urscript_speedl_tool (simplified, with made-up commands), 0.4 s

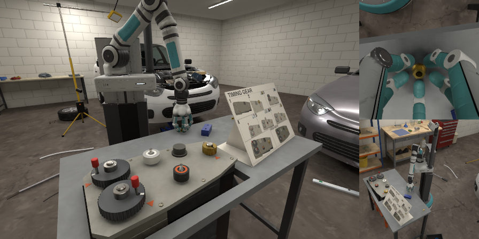R 7 370 904, 0 100 0, 87 0 -49, 31, tips 0 -24 146, 22 -7 146, 14 19 146, -14 19 146, -22 -7 146. Base. Camera 385, -1 33 94, 100 2 0

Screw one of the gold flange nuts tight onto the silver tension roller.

speedl(in_tool([0.000, 0.000, 0.000, 0.00, 0.00, 0.00]), a=5)
rq_move(218)
set_thumb([0.000, 0.009, 0.005])
set_index([-0.007, 0.002, 0.005])
set_middle([-0.004, -0.005, 0.005])
set_ring([0.004, -0.004, 0.005])
set_little([0.004, 0.001, 0.005])
set_base([0.000, 0.000, 0.000])
